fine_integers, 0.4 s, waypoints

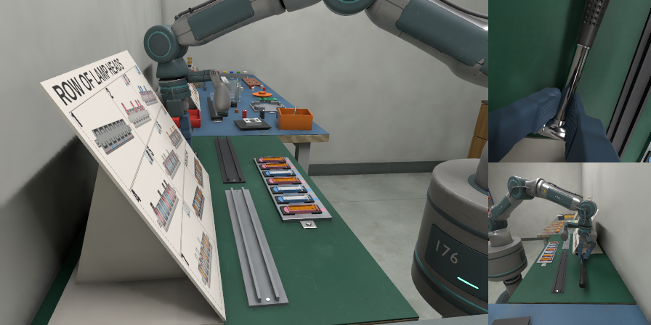R 583 -422 29, -11 5 -99, -93 35 12, 13. Base. Camera 783 357 310, -39 -85 -35, -91 40 2
58312,-42233,2881,17446,-25296,-1602,1339,0,0,0

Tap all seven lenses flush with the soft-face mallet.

58325,-42178,1539,17438,-25300,-1605,0,7,-6,0
